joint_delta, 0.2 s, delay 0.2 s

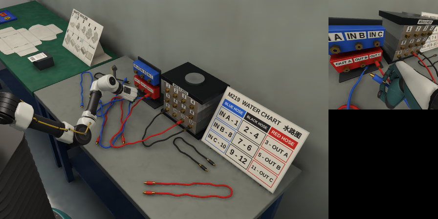R joints 21 38 87 4 -79 93, 529 -558 948, 47 6 -88, 6 -100 -4, 0, tips 18 35 106, 19 55 108, 6 45 62, -10 43 56, -22 42 50. Torso joints 363. Base. Camera -837 -871 2010, 77 7 -64, 10 -99 1

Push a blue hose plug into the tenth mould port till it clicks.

R500545426468484634499t501509496i502491495m500500500r500500500l501499500 B500500500
